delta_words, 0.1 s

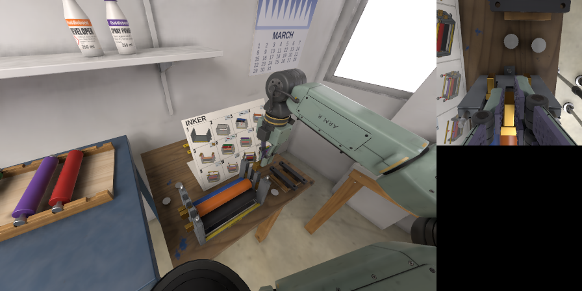R 161 357 362, 0 100 0, 52 0 -86, 10. Base. Head -15 39. Camera 1356, 0 64 77, 100 0 0

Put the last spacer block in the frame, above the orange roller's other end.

R down 4 tipaway 0 close 10
